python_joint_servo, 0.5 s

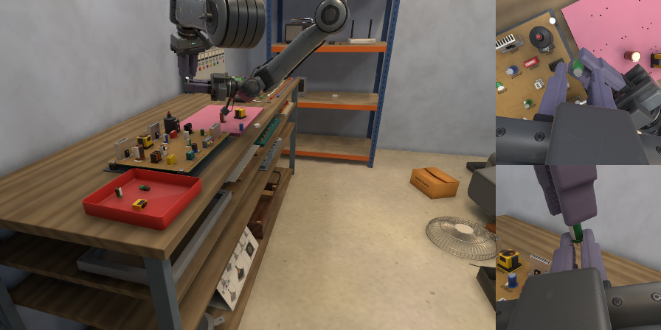R joints -15 -4 -6 68 -43 34 -50, 385 6 939, 77 62 14, 55 -76 35, 11. L joints -5 10 -32 112 -28 -79 40, 375 19 982, 32 -21 -93, -40 -91 6, 26. Torso joints 626. Base. Camera -276 832 1127, 43 -80 -43, -89 -46 -3
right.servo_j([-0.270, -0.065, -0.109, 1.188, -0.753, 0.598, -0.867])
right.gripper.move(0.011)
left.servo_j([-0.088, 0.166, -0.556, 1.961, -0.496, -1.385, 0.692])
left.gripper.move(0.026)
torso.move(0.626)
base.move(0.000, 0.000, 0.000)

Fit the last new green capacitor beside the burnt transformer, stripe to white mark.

right.servo_j([-0.270, -0.066, -0.108, 1.189, -0.753, 0.597, -0.866])
right.gripper.move(0.000)
left.servo_j([-0.051, 0.191, -0.599, 1.904, -0.460, -1.337, 0.707])
left.gripper.move(0.000)
